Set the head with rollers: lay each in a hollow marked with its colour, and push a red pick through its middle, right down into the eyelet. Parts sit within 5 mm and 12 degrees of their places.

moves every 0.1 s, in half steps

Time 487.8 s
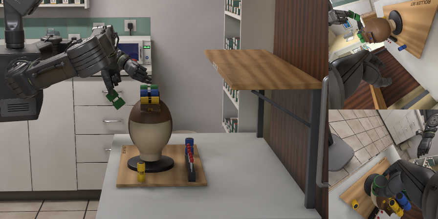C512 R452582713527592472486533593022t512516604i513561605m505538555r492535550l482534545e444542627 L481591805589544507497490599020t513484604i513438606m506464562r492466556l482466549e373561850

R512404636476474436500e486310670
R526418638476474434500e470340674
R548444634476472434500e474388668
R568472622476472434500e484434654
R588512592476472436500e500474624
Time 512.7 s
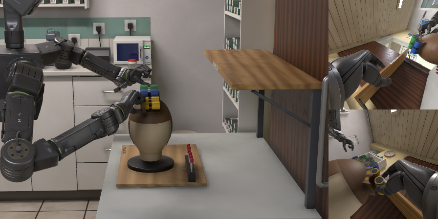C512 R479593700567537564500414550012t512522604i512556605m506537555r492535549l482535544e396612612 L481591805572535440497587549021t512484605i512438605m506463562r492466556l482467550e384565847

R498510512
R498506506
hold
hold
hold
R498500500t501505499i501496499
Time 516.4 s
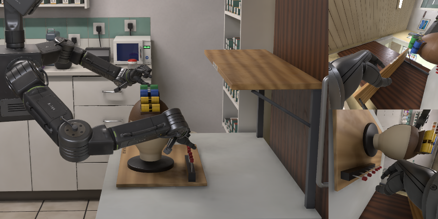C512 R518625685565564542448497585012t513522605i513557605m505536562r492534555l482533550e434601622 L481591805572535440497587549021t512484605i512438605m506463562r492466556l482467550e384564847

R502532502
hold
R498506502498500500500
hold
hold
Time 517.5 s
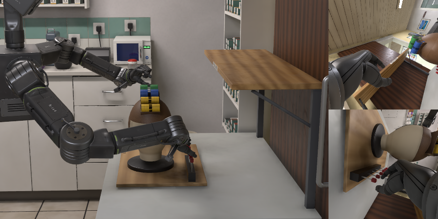C512 R518631685565564541447500585012t513522605i513557605m505536562r492534555l482533550e434603624 L481591805572535440497587549021t512484605i512438605m506463562r492466556l482467550e384564847

R498526500
hold
R498506500
hold
hold
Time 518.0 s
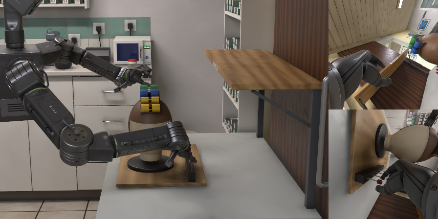C512 R518635685565564541447500585012t513522605i513557605m505536562r492534555l482533550e434605625 L481591805572535440497587549021t512484605i512438605m506463562r492466556l482467550e384564847

hold
R498500500t500503500i500497500
Rt500506500i500495500
R498502500i500495500
Rt500505500i501494500
Rt500501500i500498500
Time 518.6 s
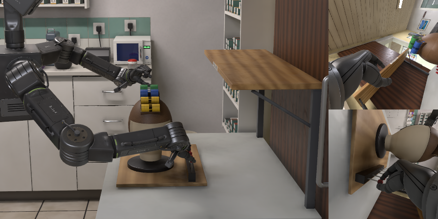C512 R519636685565564541447500585003t513528605i513551606m505536562r492534555l482533550e434605625 L481591805572535440497587549021t512484605i512438605m506463562r492466556l482467550e384564847

Rt500503499i501496499m500500499r500500499l500500499
R498492500t500505499i500496499m500500498r500500498l500500498e504492496
R498482500
R500460498m500500498r500500498
R502440498498500500500i501496499l500500499
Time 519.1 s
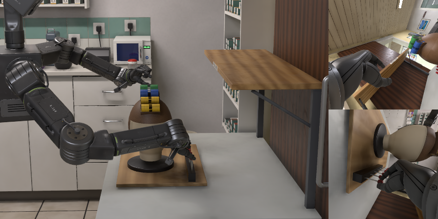C512 R519632685565564540447500585002t513529605i513550606m506536560r492534553l482533548e435603624 L481591805572535440497587549021t512484605i512438605m506463562r492466556l482467550e384565847

R508412500494500500500m500500498r500501499
R512392506488500500500
R516372524482500498500
R514364542476500498500e558438526
R504362572472500498500e566422534
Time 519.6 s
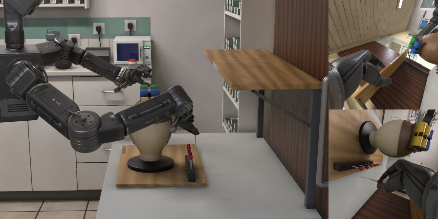C512 R522610689565568533447509584002t513529605i513550606m506536558r492535552l482533547e441595625 L481591805572535440497587549021t512484605i512438605m506463562r492466556l482467550e384565847

R492370594470500498500e568402538
R478382616470500498500e568396548
R470394628470500498500e566394562
R460404636470500498500e564388576
R454414640470500498500e556378586 Le504502496
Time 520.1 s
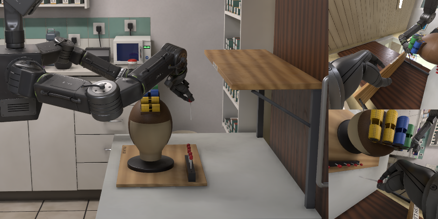C512 R517588713566573518447528580002t513529605i513550606m506536558r492535552l482533547e454575635 L481591805572535440497587548021t512484605i512438605m506463562r492466556l482467550e384564847

R448422642470500498500e546368596
R442430644470500498500e534360610
R436438644470500498500e520356624
R430446644470500498500e504362636
R424452642470500498500e490374648
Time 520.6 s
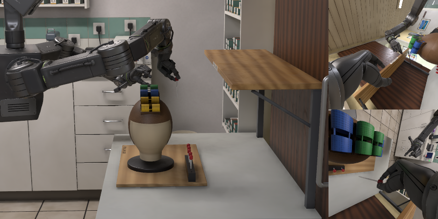C512 R505575742566575502447545572002t513529605i513550606m506536558r492535552l482533547e461547657 L481591805572535440497587548021t512484605i512438605m506463562r492466556l482467550e384564847

R416462638470500498500e476390654
R406478624470500498500t501503499e462404646
R400496602472500498500e460430628
R406514568476500498500e468456594
R418526538480500500500e478478558
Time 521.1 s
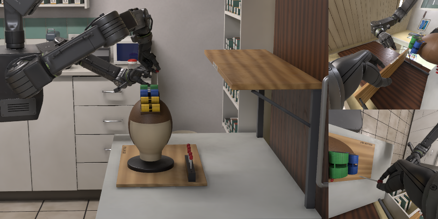C512 R487573764567573487448559562002t513529605i514550606m506536558r492535552l482533547e454529684 L481591806572535440497588548021t512484605i512438605m506463562r492466556l482467550e384565847

R444528510
R466522496494500500500
R484514492
hold
hold
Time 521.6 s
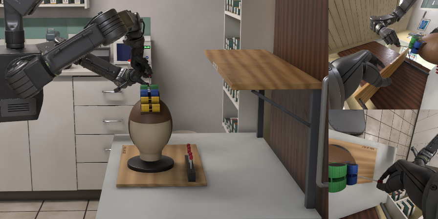C512 R482577764567572484448562559002t513529605i514550606m506536558r492535552l482533547e453527686 L481591805572535440497587548021t512484605i512438605m506463562r492466556l482467550e384564847

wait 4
R498498496
R498498494
hold
R498500494
hold
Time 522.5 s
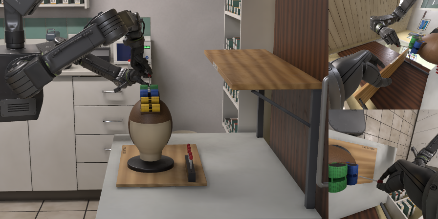C512 R482577764567572484448561560002t513529605i514550606m506536558r492535552l482533547e453527686 L481591805572535440497587548021t512484605i512438605m506463562r492466556l482467550e384564847

hold
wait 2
R498500494502500500500
R498502492506498500500
R498504490508498500500
R498508488510498498500
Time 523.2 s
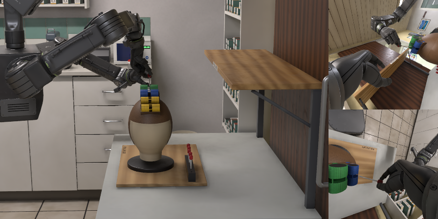C512 R482577763567573486448560560002t513529605i514550606m506536558r492535552l482533547e454528684 L481591805572535440497587548021t512484605i512438605m506463562r492466556l482467550e384564847

R500512482
R498518476
R498524470
R498530466
R500534462
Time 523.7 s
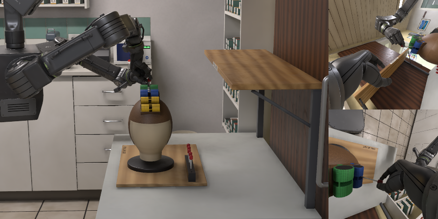C512 R482581759568572488448559562002t513529605i514550606m506536558r492535552l482533547e455529678 L481591805572535440497587548021t512484605i512438605m506463562r492466556l482467550e384564847

R500536462
R500534462
R498532466e504508474
R498524472
R498516478
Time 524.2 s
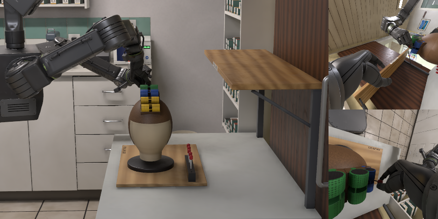C512 R482588752568572488448559562002t513529605i514550606m506536558r492535552l482533547e456531672 L481591805572535440497587548021t512484605i512438605m506463562r492466556l482467550e384565847

hold
hold
hold
hold
R500500496t501502499i500498499
R500502494t501500500i500500501
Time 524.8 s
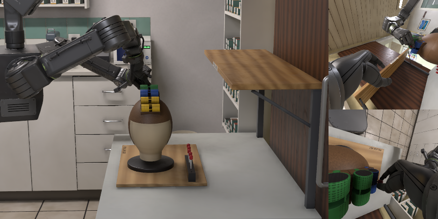C512 R482589751568572488448559562002t513528604i513550606m506536558r492535552l482533547e456531671 L481591805572535440497587548021t512484605i512438605m506463562r492466556l482467550e384565847

Rt500499500i500501500
Rt500498500i500502500
Rt500497500i500502499
R498498498t500497500i500503500
Rt500495500i500505500m500500502r500500501l500500501
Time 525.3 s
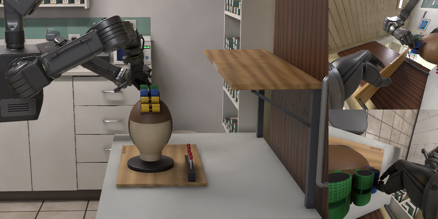C512 R482590751568573488448559562007t513525605i513553606m506536558r492535552l482533547e456531671 L481591805572535440497587548021t512484605i512438605m506463562r492466556l482467550e384565847

Ri499504500r500500502
Rt500498500l500500501
R498498498m500500502l500500501
R498494502r500499501l501500502
R502486508502500500500
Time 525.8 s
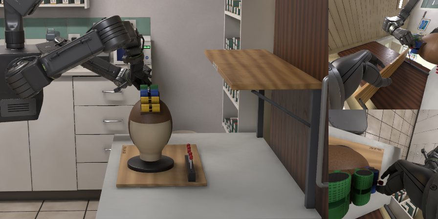C512 R482590751568573488448559562012t513522605i513557606m506536561r492534555l482533549e456531671 L481591805572535440497587548021t512484605i512438605m506463562r492466556l482467550e384565847

R516468512506502502500
R534454512510506504500
R562446496518510504500
R584448472524514506500
R602466436530516506500e508528434
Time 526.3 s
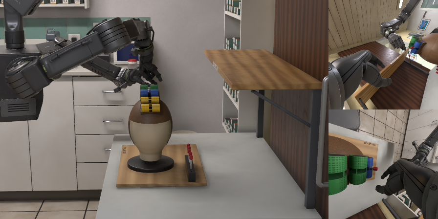C512 R492581751565576492450550570012t513522605i513557606m506536562r492534555l483533550e457533670 L481591806572535440497587548021t512484605i512438605m506463562r492466556l482467550e384565847

R610488406532518508500
R608514384532518508500
R598532372532518508500
R586550368532518508500e492572394
R574564366532518508500e484574396
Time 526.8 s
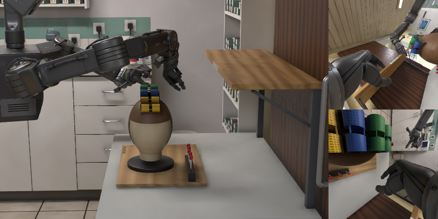C512 R512585729559580502457530585012t513522605i513557606m506536562r492534555l483533550e458544650 L481591805572535440497587548021t512484605i512438605m506463562r492466556l482467550e384564847

R562578368532518508500e476578400
R550592370532518508500e472580408
R534606376530518506500e466582414
R520616384528516506500e460578422
R502624398524514506500e462576434
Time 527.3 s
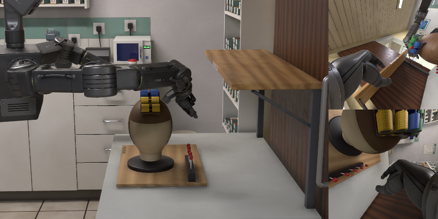C512 R521605704556582513466508594012t513522605i513557606m506536562r492534555l483533550e451559631 L481591805572535440497587549021t512484605i512438605m506463562r492466556l482467550e384564847

R490624412520512506500e462566446
R482614434
R480596454
R484568474502502500500
R490542488
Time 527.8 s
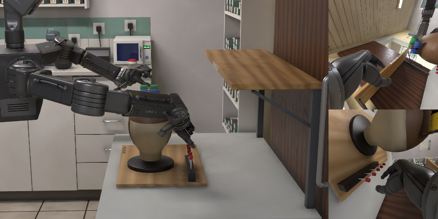C512 R519625693555582516470501596012t513522605i513557606m506536562r492534555l483533550e445570622 L481591805572535440497587549021t512484605i512438605m506463562r492466556l482467550e384564847

hold
hold
hold
R498500500
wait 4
R496498502
hold
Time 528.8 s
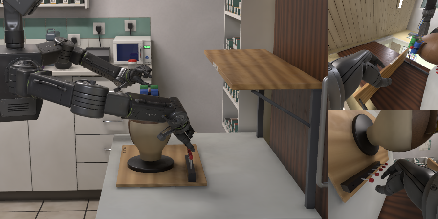C512 R518627693555582516471500596012t513522605i513557606m506536562r492534555l483533550e445571622 L481591805572535440497587549021t512484605i512438605m506463562r492466556l482467550e384564847

hold
hold
R498506500
R498516502
R498528502
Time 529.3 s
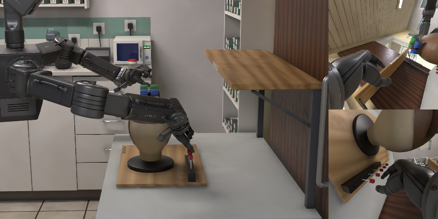C512 R518629693555582516471500596012t513522605i513557606m506536562r492534555l483533550e445572622 L481591805572535440497587549021t512484605i512438605m506463562r492466556l482467550e384564847

R498536502
R498534500
R498526500
R498514500
hold
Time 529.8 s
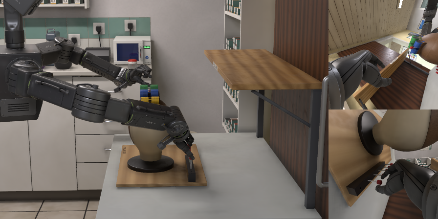C512 R518635693555582516471500596012t513522605i513557606m506536562r492534555l483533550e446575623 L481591805572535440497587549021t512484605i512438605m506463562r492466556l482467550e384564847

hold
hold
Rt500503500i500496500
R498500498t500505500i501494500
R498502498t500505500i501494500
Rt500505500i501494500
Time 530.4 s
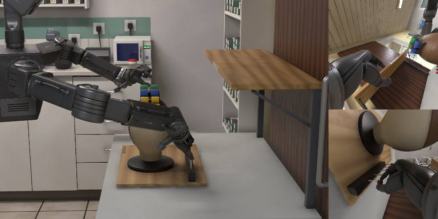C512 R518635693555582516471500596005t513527605i513551606m506536562r492534555l483533550e446575623 L481591805572535440497587549021t512484605i512438605m506463562r492466556l482467550e384564847

Rt500505500
Rt500503499i500495499l500500499
R498492500i500496498m500500499r500500499l500500498
R498482500t501505499i501494498m500500498r500500498
R498460500l500500498
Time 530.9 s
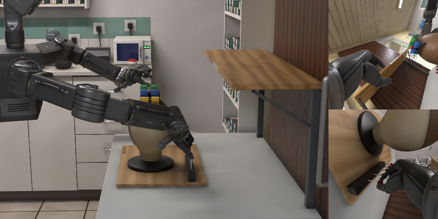C512 R518634693555582516471500596002t513528605i513549605m506536560r492533554l482533549e446575623 L481591805572535440497587548021t512484605i512438605m506463562r492466556l482467550e384564847

R498440502t500505499m500500498e500470496
R500412506496500500500r499501499
R500388512492500500500
R498366524488500500500
R494354538486500500500e514430520
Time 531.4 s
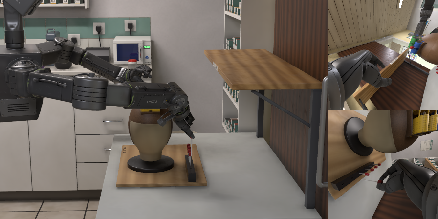C512 R518614695555583513471504595002t512528605i514549606m506536559r491534553l482533548e446567623 L481591805572535440497587548021t512484605i512438605m506463562r492466556l482467550e384564847

R486350556482500500500e520424532
R476352570480500498500
R466358584480500498500
R458366594480500498500
R452376602480500500500e528416578
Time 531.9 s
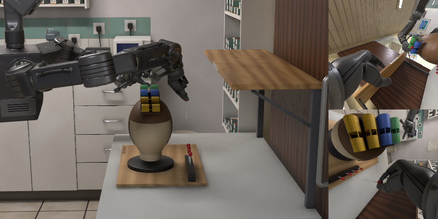C512 R513586710555583502471517594002t512528605i514549606m506536559r491534553l482533548e450551631 L481591805572535440497587548021t512484605i512438605m506463562r492466556l482467550e384565847

R446384608480500500500e524414588
R440394614480500500500e520412598
R434402618482500498500e514416606
R426412620482500498500e506418612
R418422620482500498500
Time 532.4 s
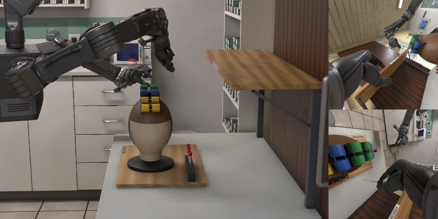C512 R501565733556582490471530591002t512528605i514549606m506536559r491534553l482533548e454534650 L481591805572535440497587548021t512484605i512438605m506463562r492466556l482467550e384564847

R410444612480500498500
R406468598482500500500t501505499
R414498572484500500500
R428520544488500500500
R452530516492500500500e494488520
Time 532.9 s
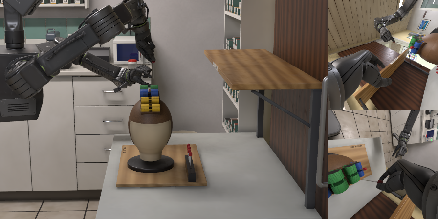C512 R485562750556580480471541586002t513528605i514549606m506536559r491534553l482533548e452524667 L481591806572535440497587548021t512484605i512438605m506463562r492466556l482467550e384564847

R472528500
R486516494
hold
R496502496
hold
hold
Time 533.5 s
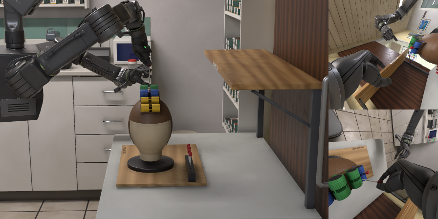C512 R482565750556580480471542586002t513528605i514549606m506536559r491534553l482533548e451523667 L481591805572535440497587548021t512484605i512438605m506463562r492466556l482467550e384564847

hold
hold
hold
R500500494
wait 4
R496502496498500500500
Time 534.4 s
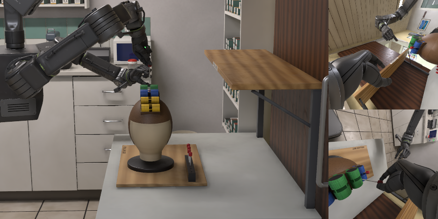C512 R482565749556580480471542586002t513528605i514549606m506536559r491534553l482533548e451523667 L481591805572535440497587548021t512484605i512438605m506463562r492466556l482467550e384564847

R494508494496500500500
R494518490
R494526486496500498500
R498534480
R500540476
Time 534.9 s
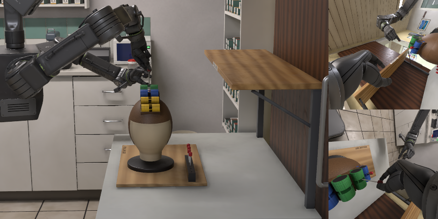C512 R482570747557579478471544585002t513528605i514549606m506536559r491534553l482533548e452524666 L481591805572535440497587548021t512484605i512438605m506463562r492466556l482467550e384564847

R500544474500500500500
R500546474
R500544476
R500542478
R500532482e504510486
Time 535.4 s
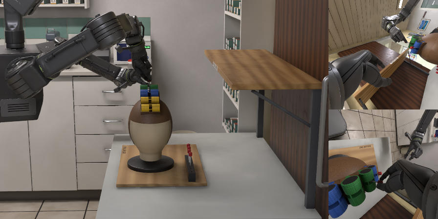C512 R482579743556579478471544585002t513528605i514549606m506536559r491534553l482533548e454528662 L481591805572535440497587548021t512484605i512438605m506463562r492466556l482467550e384564847

R498524484
R498512490
hold
hold
hold
R500502496t501503499i500498499
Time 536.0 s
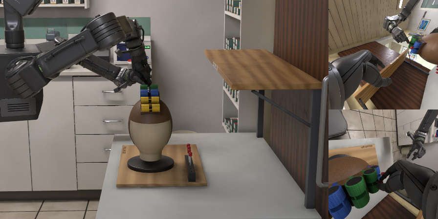C512 R482581742556579478471544585002t512528605i514549606m506536559r491534553l482533548e454529660 L481591805572535440497587548021t512484605i512438605m506463562r492466556l482467550e384564847

Rt501500500i500499500
Rt500499500i500501500
Rt500498500i500502500
Rt500497500i500502500
Rt500497500i500503500
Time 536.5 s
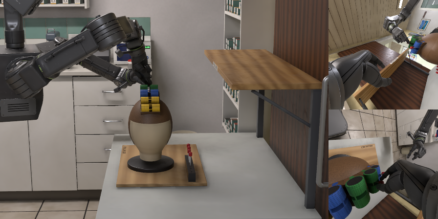C512 R482581742556579478471544585005t513526605i514551606m506536559r491534553l482533548e454529660 L481591805572535440497587548021t512484605i512438605m506463562r492466556l482467550e384564847

Rt500495500i499506500m500500501r500500501l500500501
Rm500500502r500500502
Rt500498500l500500501
Rm500500502l500500501
R498496498r500500501l500500501
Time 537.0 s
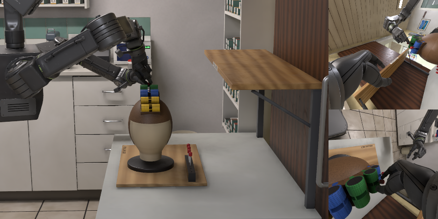C512 R482581742556579478471544585013t512522605i513557606m506536561r491534554l482533549e454529660 L481591805572535440497587548021t512484605i512438605m506463562r492466556l482467550e384564847

R500488502
R508476502504498500500
R524460502506496502500l501500501
R548456488512494502500
R576460468518490502500
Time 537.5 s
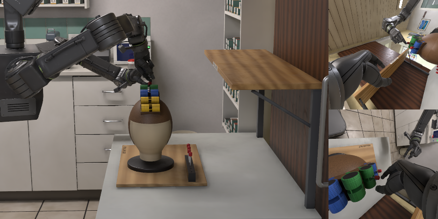C512 R486576742556581481469542586013t512522605i513557606m506536562r491534555l482533550e454529660 L481591805572535440497587548021t512484605i512438605m506463562r492466556l482467550e384564847

R596484442522488504500e510546446
R608512418524486504500
R608544402526486504500
R602568392526486502500
R590588392528486502500
